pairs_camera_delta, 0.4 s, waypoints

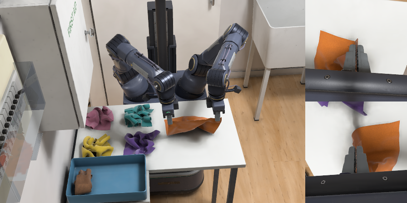R 75 86 1686, 12 74 66, -3 -66 75, 2. L 283 71 1684, 12 74 66, 3 66 -75, 2. Base. Camera 2169, -5 -75 -66

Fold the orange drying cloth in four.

R: position x=+1 y=-7 z=+1 rotation rx=+0.1 ry=-1.3 rz=+1.4 grip=-2 | L: position x=-1 y=-5 z=+0 rotation rx=+0.2 ry=+2.3 rz=-2.6 grip=-2 | base forward=+0 left=+0 turn_left=+0.0
